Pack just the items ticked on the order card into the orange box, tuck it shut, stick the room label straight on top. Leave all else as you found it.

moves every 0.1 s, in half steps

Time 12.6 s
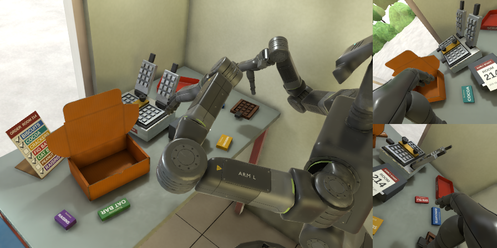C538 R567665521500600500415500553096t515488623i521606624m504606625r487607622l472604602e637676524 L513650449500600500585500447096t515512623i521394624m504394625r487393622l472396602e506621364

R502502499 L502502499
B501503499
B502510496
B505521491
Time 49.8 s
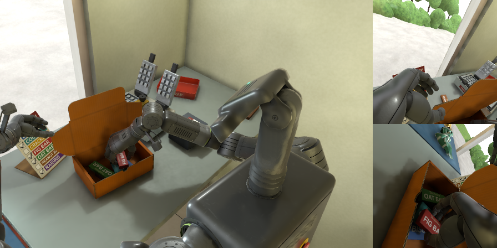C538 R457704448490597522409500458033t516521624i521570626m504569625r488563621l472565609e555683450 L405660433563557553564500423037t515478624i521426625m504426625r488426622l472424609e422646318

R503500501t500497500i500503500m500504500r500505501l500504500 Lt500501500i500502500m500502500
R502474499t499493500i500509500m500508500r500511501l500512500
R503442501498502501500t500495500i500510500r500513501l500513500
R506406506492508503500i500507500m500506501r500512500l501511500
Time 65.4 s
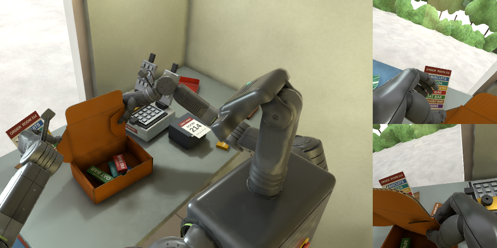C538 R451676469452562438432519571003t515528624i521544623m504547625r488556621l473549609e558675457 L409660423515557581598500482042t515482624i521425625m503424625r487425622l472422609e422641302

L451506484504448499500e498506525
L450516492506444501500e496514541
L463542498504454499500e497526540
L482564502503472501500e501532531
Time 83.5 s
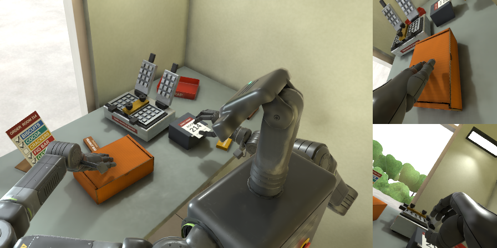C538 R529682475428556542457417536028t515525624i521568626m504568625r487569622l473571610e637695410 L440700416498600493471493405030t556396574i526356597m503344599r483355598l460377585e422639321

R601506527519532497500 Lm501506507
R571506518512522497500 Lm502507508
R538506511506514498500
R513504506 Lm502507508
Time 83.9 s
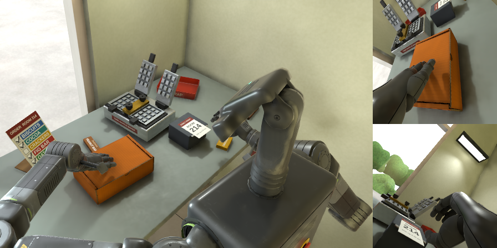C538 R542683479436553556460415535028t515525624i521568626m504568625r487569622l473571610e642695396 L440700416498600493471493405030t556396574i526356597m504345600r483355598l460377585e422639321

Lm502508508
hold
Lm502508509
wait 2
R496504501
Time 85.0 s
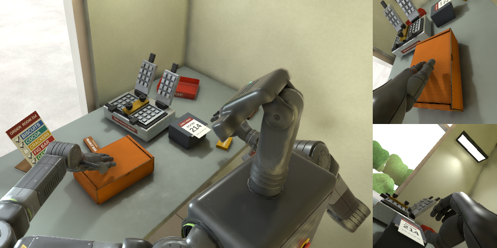C538 R542683479436553556460415535028t515525624i521568626m504568625r487569622l473571610e641696396 L440700416498600494471494405030t556396574i526356597m505346601r483355598l460377585e422639321

R477550508 L499470496
R467566512 L499456498
R463562517502502499500 L501456502m499498498
R464544521 L501472502m499494494
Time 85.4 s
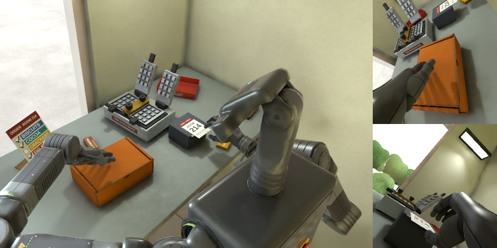C538 R536694481437553556460415535028t515525624i521568626m504568625r487569622l473571610e635701396 L440692416497600492471491405026t556396574i526356597m506353609r483355598l460377585e422636321

R468524524 L500490500m499493493e500486500
R481508515
hold
hold
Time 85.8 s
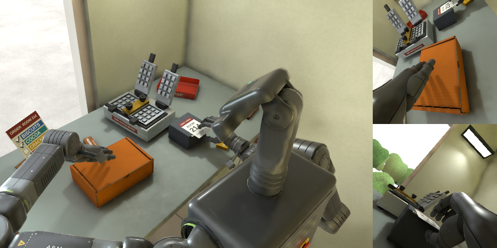C538 R532697484437553557460415535028t515525624i521568626m504568625r487569622l473571610e630704399 L440691416497600491471491405029t556396574i526356597m505347602r483355598l460377585e422634321

hold
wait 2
R503502501
hold
hold
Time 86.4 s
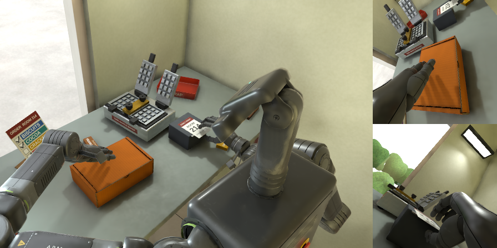C538 R532697484437553557460415535028t515525624i521568626m504568625r487569622l473571610e630703399 L440691416497600491471491405029t556396574i526356597m505347602r483355598l460377585e422634321

hold
Rt500504500i500494499m500496500r500495500l500495500
hold
Ri500494500r500495500l500495499
Rt499503500i500496500m500496500r500495500l500494499
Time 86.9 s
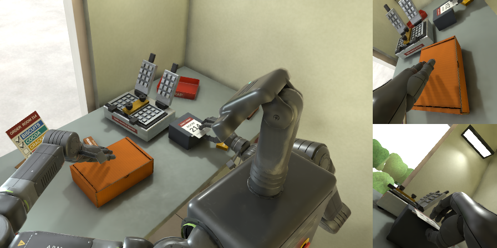C538 R532697484437553557460415535020t516528624i521563625m505564625r487564622l473566609e630703399 L440691416497600491471491405029t556396574i526356597m505347602r483355598l460377585e422634321

Rt499503500i500496500m499496500r500495500l500495500
Rt500503500i500495500m499496500r500495500l500496500
Rt500504500i500496500m500496500r500495500l500496500
Rt500504500i500496500m500496500r500495500l500495500
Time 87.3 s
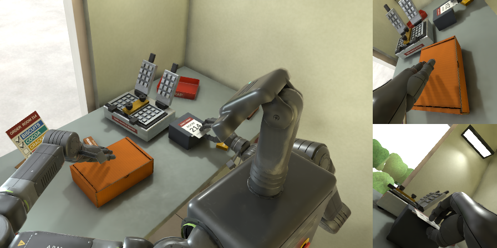C538 R532697484437553557460415535010t515532624i521557625m504559625r487557622l473560609e630703399 L440691416497600491471491405029t556396574i526356597m505347602r483355598l460377585e422634321

Rt500504500i500495500m500496500r500495500
Rt500504500i500495500m500496500r500495500l500495500
Rt500504500i500495500m500496500r500496500l500496500
Rt500504500i500499500m500495500
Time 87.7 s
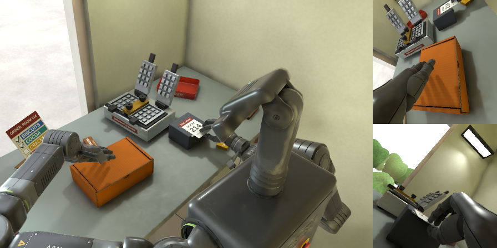C538 R532697484437553557460415535003t515536624i521553626m504554625r487552622l473554609e630703399 L440691416497600491471491405029t556396574i526356597m505347602r483355598l460377585e422634321

Rt500501500i500498499m500501500r500498500l500497500
Rt501506498i500495498m500500499r500497500l500496500
Rt501511496i499492497m500499498l500497500
Rt501514495i499491497m500497499r501497499
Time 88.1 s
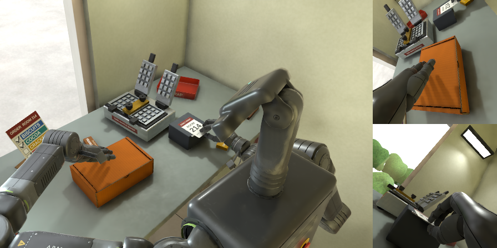C538 R532696484437553557460415535000t515538624i521553626m504554624r487551623l473550609e630703399 L440691416497600491471491405029t556396574i526356597m505347602r483355598l460377585e422634321

R497494502r501496498 L490496492504496499500
R493480504i499490496r501495498 L471488481512486500500
R488466508m501497499l500499500 L450478468519474497500
R483454511 L437472458526468495500
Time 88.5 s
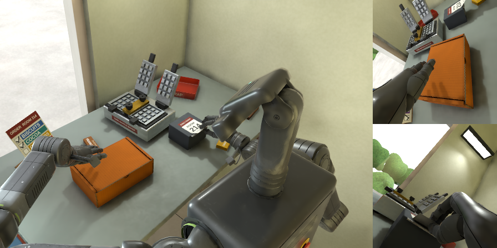C538 R531691485437553557460415535000t515541623i521551625m504552624r488548621l473550609e629704401 L434687412499600501482501402029t556396574i526356597m505347602r483355598l460377585e421635313

R483446514i500492497 L438472457526468495500
R482440517t502509497 L450478464521472496500
R482430512 L469484478513482498500
R485416503497500499500m500497498 L485494491
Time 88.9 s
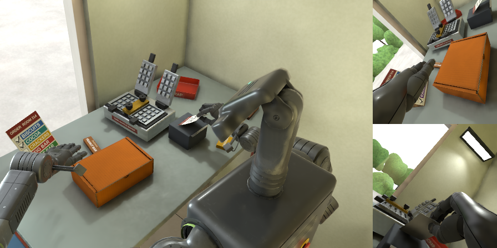C538 R527678488437553557460415536000t515541623i522551625m505553625r488546621l473549609e625705409 L425683406500599514499514401029t556396574i526356597m505347602r483355598l460377585e423636298

R465420483493500493500
R425446463485500484500 L500502500500500500500
R394470448477500477500
R380480440474502472500
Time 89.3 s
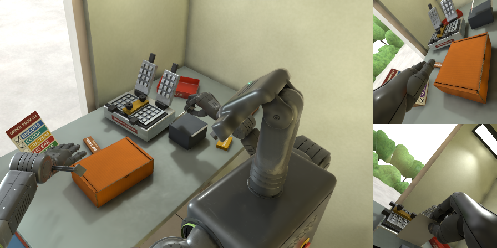C538 R514668482443564551453423543000t515541623i522551625m504553624r488546621l473549609e606708422 L425682406500599514499514401029t556396574i526356597m505347602r483355598l460377585e423636297

R380486440474502472500
R381488442475500473500 L500502500
R383490435480500477500
R385494427489498483500e379462527
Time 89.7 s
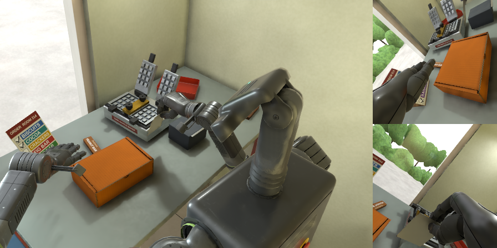C538 R487666467458582539440443555000t515541623i522551625m504553624r488546621l473549609e572705432 L424683406500599514499514401029t556396574i526356597m505347602r483355598l460377585e423636298

R392502420501498497500e429468523
R402512416515498512500e469480515
R408520407526498526500m500496498e493496500
R414528401539496537500e504516476
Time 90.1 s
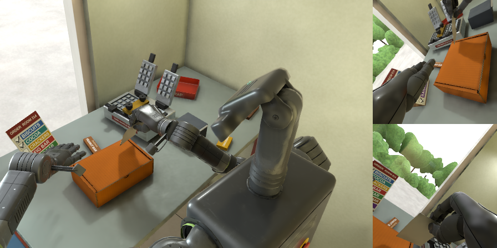C538 R467667450450572548446431547000t515541623i522551625m504553624r488546621l473549609e562700435 L424682406500599514499514401029t556396574i526356597m505347602r483355598l460377585e423636298

R426538405540494539500e507532452
R439552414537494535500e509540441
R459560438526496526500e515532450
R485568467t502508498m500495498e526524466
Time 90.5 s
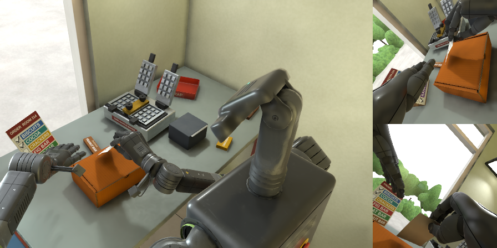C538 R455677435436548560461412528000t515541623i522551625m504553624r488546621l473549609e564707425 L424683406500599514499514401029t556396574i526356597m505347602r483355598l460377585e423636298

R505564485e530516480
R515556490
R518546488500500500500
R516540487
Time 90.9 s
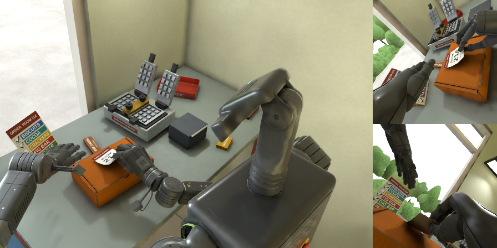C538 R457687432435547560462412528000t515541623i522551625m504552625r488546621l473549609e570710422 L424683406500599514499514401029t556396574i526356597m505347602r483355598l460377585e423636298

R511530491
R507516496
hold
hold
